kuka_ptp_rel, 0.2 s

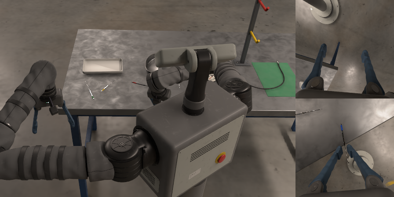R joints 71 43 -84 133 120 -147 20, 410 -218 31, 22 -32 -92, -82 -57 0, 16. L joints 87 63 -70 120 146 -133 86, 430 300 177, 0 0 -100, 35 94 0, 124. Camera -491 585 1090, 60 -48 -64, -60 -80 4

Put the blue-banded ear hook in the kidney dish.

R: PTP_REL {A1 4.88, A2 -2.88, A3 -6.80, A4 0.09, A5 -0.29, A6 1.17, A7 4.49}
L: PTP_REL {A1 -0.03, A2 0.01, A3 0.01, A4 -0.04, A5 -0.02, A6 0.00, A7 -0.05}
